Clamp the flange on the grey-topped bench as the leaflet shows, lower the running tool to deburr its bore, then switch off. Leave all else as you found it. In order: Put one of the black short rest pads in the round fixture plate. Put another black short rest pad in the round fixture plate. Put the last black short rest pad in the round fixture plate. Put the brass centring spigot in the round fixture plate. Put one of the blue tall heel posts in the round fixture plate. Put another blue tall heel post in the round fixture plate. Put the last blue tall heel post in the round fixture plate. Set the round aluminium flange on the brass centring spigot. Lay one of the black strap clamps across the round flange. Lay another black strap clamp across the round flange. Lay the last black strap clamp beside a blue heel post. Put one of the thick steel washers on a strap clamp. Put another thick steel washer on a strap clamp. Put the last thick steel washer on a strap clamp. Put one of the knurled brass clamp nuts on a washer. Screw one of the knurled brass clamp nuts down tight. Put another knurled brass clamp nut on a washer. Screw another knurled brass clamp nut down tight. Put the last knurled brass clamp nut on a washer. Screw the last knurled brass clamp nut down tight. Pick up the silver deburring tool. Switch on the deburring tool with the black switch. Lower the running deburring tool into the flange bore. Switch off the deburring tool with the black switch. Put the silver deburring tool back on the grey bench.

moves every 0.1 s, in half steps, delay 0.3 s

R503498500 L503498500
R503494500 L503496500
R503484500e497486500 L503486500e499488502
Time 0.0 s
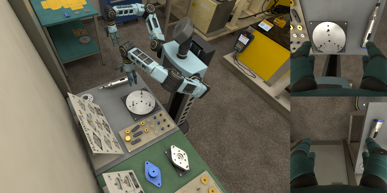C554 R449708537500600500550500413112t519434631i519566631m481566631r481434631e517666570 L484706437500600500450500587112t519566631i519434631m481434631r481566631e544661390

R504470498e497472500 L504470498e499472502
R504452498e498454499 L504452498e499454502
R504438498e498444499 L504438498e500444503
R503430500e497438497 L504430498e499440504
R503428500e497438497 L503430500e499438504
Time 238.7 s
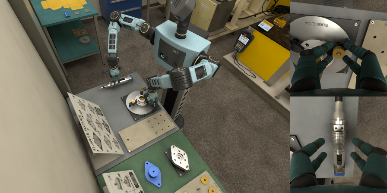C554 R454756476500600500457500590057t519463631i519537631m481537631r481463631e460670545 L523755424500600500557500418020t519517631i519482631m481473633r481517631e550644379

L501456498500410500500m500506499e518468497
L503456500500396500500e518468500
L501458496500390500500e520468498
L502460491500388500500e523468498
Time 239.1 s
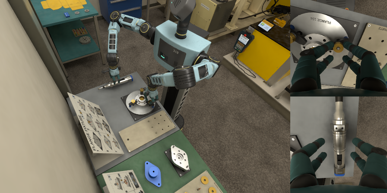C554 R454756475500600500457500590057t519463631i519537631m481537631r481463631e460670545 L523748423500600500575500434018t519517631i519483631m481481632r481517631e553639378

L503462487500388500500e524468496
L503464481500388500500e525468498
L504466477500390500500
L502470473500390500500
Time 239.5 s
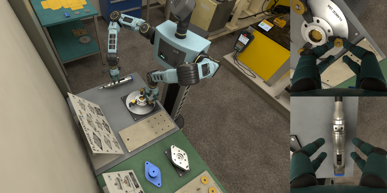C554 R454756476500600500457500590057t519463631i519537631m481537631r481463631e460670545 L523742422500600500599500487018t519517631i519483631m481483631r481517631e556634378

L501476467500388500500
L502482466500388500500
L501486462499388502500e522474502
L502490460499388502500e518474507
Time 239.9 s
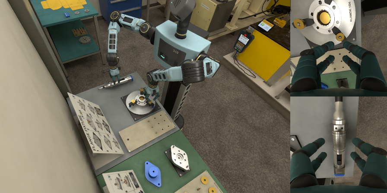C554 R454756476500600500457500590057t519463631i519537631m481537631r481463631e460670545 L523737419501600500590500544018t519517631i519483631m481483631r481517631e561630377

L502494460499388502500e516474508
L502496460500394500500e513480506
L503498471500422500500
L503498481500454500500
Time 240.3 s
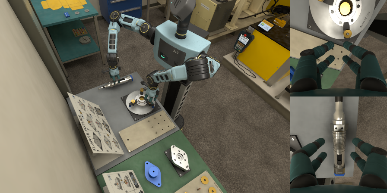C554 R454756475500600500457500590057t519463631i519537631m481537631r481463631e460670545 L523736413500600500550500587018t519517631i519483631m481483631r481517631e564626378

hold
hold
hold
hold
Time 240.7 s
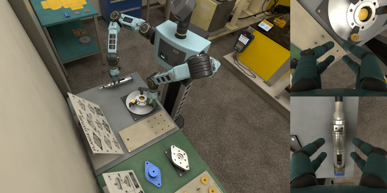C554 R454756475500600500457500590057t519463631i519537631m481537631r481463631e460670545 L523736409500600500518500598018t519517631i519483631m481483631r481517631e565624378

hold
Lt500499500
Lt500491501i500504501m500502503r500496501
Lt500472499i500504506m500504506r500501507
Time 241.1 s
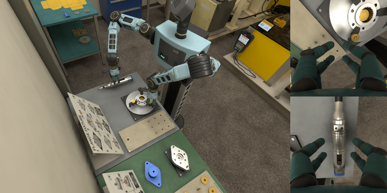C554 R454756476500600500457500590057t519463631i519537631m481537631r481463631e460670545 L523736409500600500518500598018t519517631i519483631m481483631r481517631e565624378

Lt500456491i500505508m500505507r500495507
Lt500456485i500504507m500505506r500496507
Lm500505503r500494503
Lt500479486i500512500
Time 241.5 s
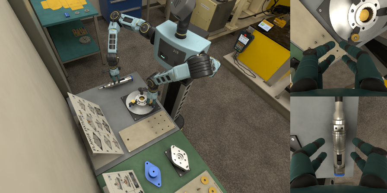C554 R454756475500600500457500590057t519463631i519537631m481537631r481463631e460670545 L523736409500600500518500598000t519495633i519484636m481485636r481517636e565624378

Lt500486490i500510500m500503499r500497500
Lt497494495i500516497m500502497r500495496
Lt492502498i500517487m500502488r500499487
Lt486514501i500516474m500498474r500501474
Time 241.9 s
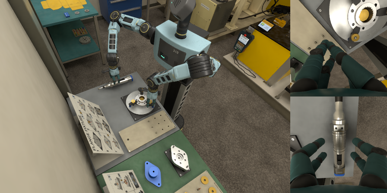C554 R454756475500600500457500590057t519463631i519537631m481537631r481463631e460670545 L523736409500600500518500598000t519481629i519470641m481489640r481511639e565624378

Lt487516501i500512470m500497469r500505472
Li500508475m500495476
Lt495509501i500503483
Lt497503500i500500492m500498495r500503496
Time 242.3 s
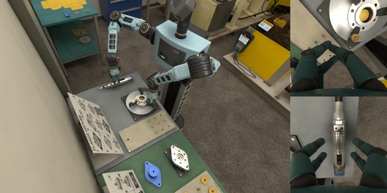C554 R454756475500600500457500590057t519463631i519537631m481537631r481463631e460670545 L523736409500600500518500598000t507492630i519483624m481491620r481509620e565624378

Li500500495m500499497r500502497
Lt499499500i500500497r500500496
R503504500 Li500501498
R500516500
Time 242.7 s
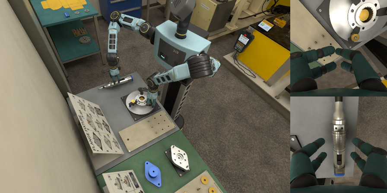C554 R454756475500600500457500590057t519463631i519537631m481537631r481463631e460670545 L523736409500600500518500598000t502500631i519486608m481488606r481513609e565624378

R499530502 Lt499500500
R499542502 Lt499500501i500501499
R500550500500500500500 Lt499501501
R503554500
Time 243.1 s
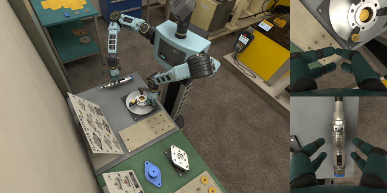C554 R454758476500600500457500590057t519463631i519537631m481537631r481463631e460671545 L523736409500600500518500598000t502499631i519486606m481488605r481512605e565624378

R503550500
R503534500
hold
hold
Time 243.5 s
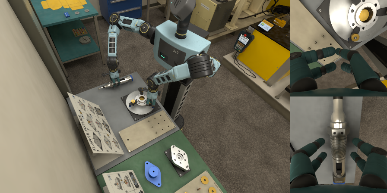C554 R453766475500600500457500590057t519463631i519537631m481537631r481463631e459675542 L523736409500600500518500598000t501500632i519487605m481488605r481512605e565624378

hold
hold
hold
Rt500502500i500498500m500498500r500502500
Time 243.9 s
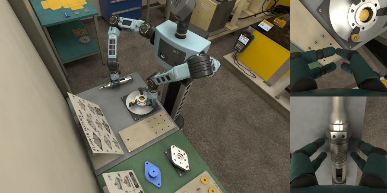C554 R453769476500600500457500590057t519463631i519537631m481537631r481463631e459676542 L523736409500600500518500598000t501500632i519487605m481488605r481512605e565624378

Rt500512500i500488500m500488500r500512500
hold
Rt500512500i500488500m500488500r500512500
Rt500508500i500488500m500489500r500512500
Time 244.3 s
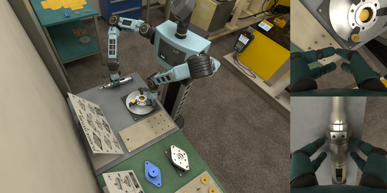C554 R453769476500600500457500590052t519466631i519535631m481534631r481465631e459676542 L523736409500600500518500598000t501500632i519487605m481488605r481512605e565624378

Rt500505498i500493498m500493498r500507498
Rt500515495i500479493m500479493r500520493
Rt500523490i500466484m500466484r500533485
Rt500525489i500464482m500463482r500535482
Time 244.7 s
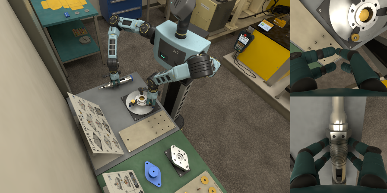C554 R453769476500600500457500590034t519475632i519525632m481526632r481475632e459676542 L523736409500600500518500598000t501500632i519487605m481488605r481512605e565624378

R503482500m500464482 L501484506502502507500
R504460501r500534483 L497462513506506518500
R503428500 L486450530509510530500
R506398499t500523491 L476452545512512539500
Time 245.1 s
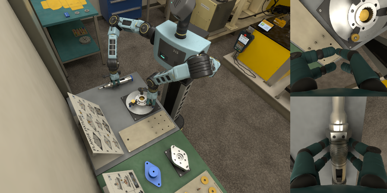C554 R453769476500600500457500590031t519477630i519524631m481524631r481477630e459676542 L523735409500600500518500598000t501500632i519487605m481488605r481512605e565624378

R508384496500516500500 L465466562514514543500
R513378490501536498500 L457480571514514543500
R526398478501558498500 L453490575514514543500
R540424461501574498500 L453498578514514543500
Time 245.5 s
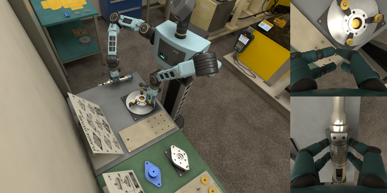C554 R453759476499600500457500590030t519477630i519524631m481524631r481477630e460672544 L520729413485599505522499597000t501500632i519487605m481488605r481512605e570620379

R556454448501584498500 L456502581517516542500
R565474440500588497500 L456502581518516544500
R568486437500588497500e469544443 L451502578519516547500
R565492437500586497500e470544439 L446502575517514548500
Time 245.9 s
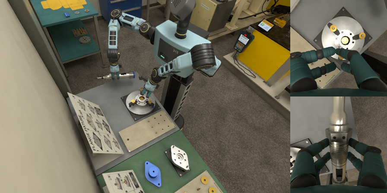C554 R458744471499600500491500600030t519477630i519524631m481524631r481477630e460669545 L510728426463592513531499595000t501500632i519487605m481488605r481512605e566618385

R552494452500566497500e477532450 L443506575516512547500
R533496473500542497500 L442510576514510543500e463650454
L444514573512508533500e462632474
L448518566e456602503
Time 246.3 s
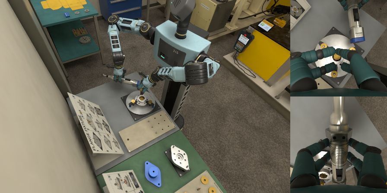C554 R467743462499600500535500594030t519477630i519524631m481524631r481477630e455676536 L502728438445580525539499592000t501500632i519487605m481488605r481512605e561635373

R506494499 L460516548e464564512
Le477534512
hold
hold
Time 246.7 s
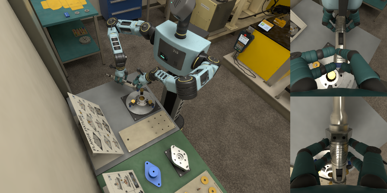C554 R469743460500600500543500590030t519477630i519524631m481524631r481477630e455677534 L493730448436571530543500590000t501500632i519487605m481488605r481512605e555651372

hold
hold
hold
hold
